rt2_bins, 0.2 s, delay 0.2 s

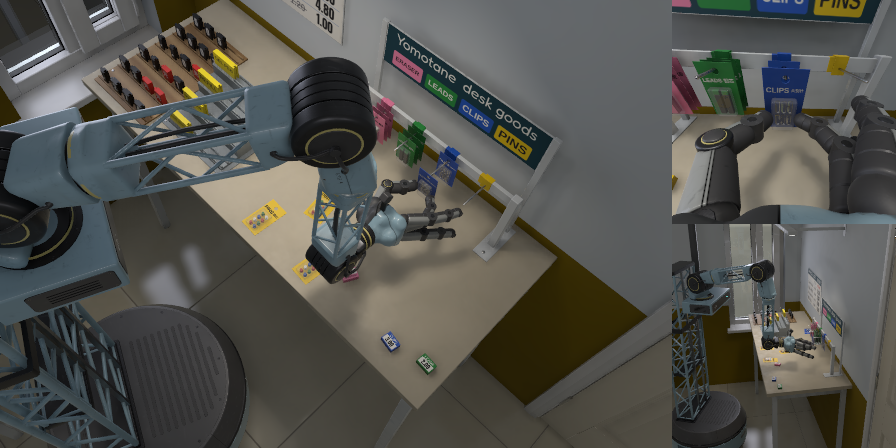R 802 -39 974, 93 34 -15, 34 -94 -1, 28, tips 0 -27 176, 30 96 176, 0 24 178, -30 108 170. Base. Camera 303 -620 2087, 23 45 -86, 92 -39 4

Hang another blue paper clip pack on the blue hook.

0 142 133 127 128 128 128 234 128 128 128 128 128 128 128 128 128 128 128 128 128 128 128
